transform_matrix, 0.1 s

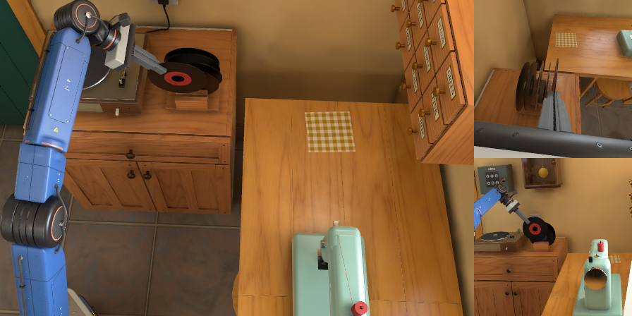R 1041 310 1011, 50 -41 -76, -71 -70 -9, 1. Camera 631 -438 2131, 30 32 -90, 73 -68 1
matrix: 0.494 -0.712 0.499 1.041 -0.586 -0.696 -0.414 0.310 0.643 -0.088 -0.761 1.011; gripper: 0.001

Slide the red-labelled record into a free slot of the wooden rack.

matrix: 0.487 -0.711 0.507 1.047 -0.584 -0.697 -0.417 0.304 0.650 -0.093 -0.754 0.994; gripper: 0.000
